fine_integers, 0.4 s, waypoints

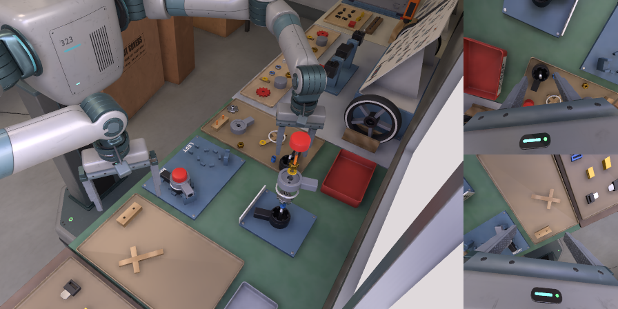R 488 -239 948, 0 0 -100, -60 -80 0, 128. L 722 193 883, 0 0 -100, -87 -49 0, 70. Base. Camera 941 -518 1642, -35 58 -74, 83 55 4
48826,-23879,94793,-29805,9907,-33,12800,72222,19252,88341,27133,-15780,-11,7017,0,0,0

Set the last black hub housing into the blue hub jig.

48857,-23873,94786,-29800,9905,-34,12800,72182,19315,83097,27235,-15603,-26,7026,-2,2,2
